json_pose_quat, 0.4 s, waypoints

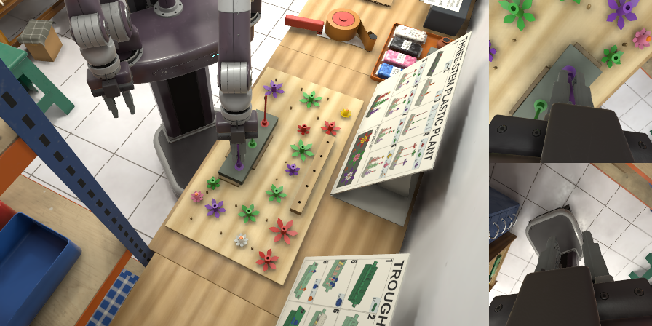R 270 -240 134, 14 -3 -99, -19 -98 0, 32. L 496 -23 85, 25 -10 -96, -38 -92 0, 8. Camera 937 -208 873, -46 21 -87, 43 90 -1
{"right": {"position": [0.270, -0.240, 0.134], "rotation": [0.007, 0.993, -0.094, 0.071], "gripper": 0.032}, "left": {"position": [0.496, -0.023, 0.085], "rotation": [0.028, 0.972, -0.193, 0.132], "gripper": 0.008}}

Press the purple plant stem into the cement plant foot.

{"left": {"position": [0.496, -0.023, 0.077], "gripper": 0.000}}
